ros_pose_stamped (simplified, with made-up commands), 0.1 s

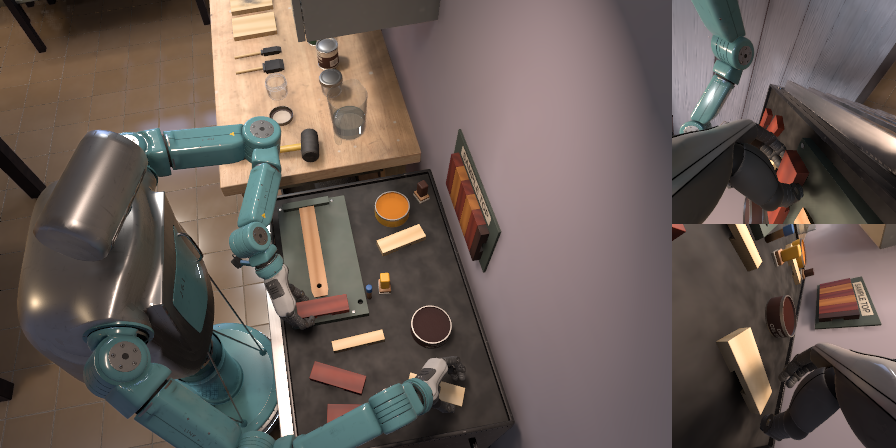R 671 -340 1009, 54 -28 -79, 45 89 0, 52, tips 15 14 124, 21 80 125, 4 80 125. L 389 -98 1002, 50 1 -87, -1 100 1, 35, tips 14 -23 124, 21 -72 125, 5 -73 125. Base. Camera 465 -576 2126, 2 52 -85, 98 -16 -7
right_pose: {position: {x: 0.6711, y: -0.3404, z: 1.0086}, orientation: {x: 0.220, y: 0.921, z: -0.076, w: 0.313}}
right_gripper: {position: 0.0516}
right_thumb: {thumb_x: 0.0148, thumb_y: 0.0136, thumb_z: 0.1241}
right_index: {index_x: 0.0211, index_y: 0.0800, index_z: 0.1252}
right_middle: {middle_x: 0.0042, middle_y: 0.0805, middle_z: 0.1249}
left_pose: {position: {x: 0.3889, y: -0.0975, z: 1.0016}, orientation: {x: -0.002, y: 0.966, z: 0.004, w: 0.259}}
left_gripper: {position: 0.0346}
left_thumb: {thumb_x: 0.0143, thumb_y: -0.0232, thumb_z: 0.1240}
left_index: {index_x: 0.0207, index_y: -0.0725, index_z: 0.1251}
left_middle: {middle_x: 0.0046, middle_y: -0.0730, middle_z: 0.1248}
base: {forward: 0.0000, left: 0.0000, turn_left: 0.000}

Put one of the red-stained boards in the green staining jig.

right_pose: {position: {x: 0.6714, y: -0.3395, z: 1.0056}, orientation: {x: 0.220, y: 0.921, z: -0.076, w: 0.313}}
right_gripper: {position: 0.0518}
right_thumb: {thumb_x: 0.0147, thumb_y: 0.0135, thumb_z: 0.1242}
right_index: {index_x: 0.0210, index_y: 0.0803, index_z: 0.1252}
right_middle: {middle_x: 0.0042, middle_y: 0.0807, middle_z: 0.1249}
left_pose: {position: {x: 0.3893, y: -0.0966, z: 0.9997}, orientation: {x: -0.007, y: 0.965, z: 0.003, w: 0.263}}
left_gripper: {position: 0.0194}
left_thumb: {thumb_x: 0.0154, thumb_y: -0.0430, thumb_z: 0.1189}
left_index: {index_x: 0.0203, index_y: -0.0597, index_z: 0.1221}
left_middle: {middle_x: 0.0048, middle_y: -0.0659, middle_z: 0.1227}
base: {forward: -0.0001, left: -0.0003, turn_left: 0.000}
